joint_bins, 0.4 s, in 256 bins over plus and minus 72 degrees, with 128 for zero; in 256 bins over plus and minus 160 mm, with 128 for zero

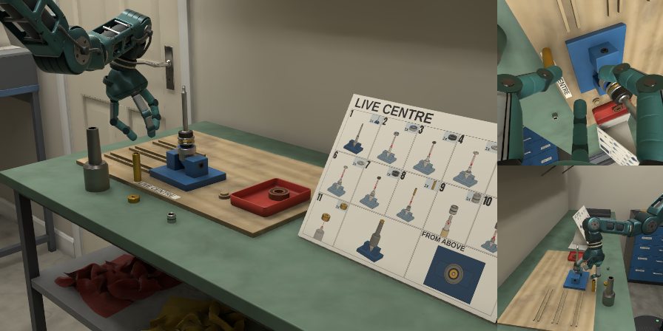R joints -15 39 61 20 -107 74, 576 124 132, 19 -28 -94, 55 -77 34, 51, tips 0 -33 152, 29 17 152, -29 17 153. Torso joints 829. Camera -484 -966 552, 76 56 -32, 59 -80 -1

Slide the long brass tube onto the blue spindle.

138 129 114 153 128 123 88 128 128 128 128 128 128 128 128 128 128
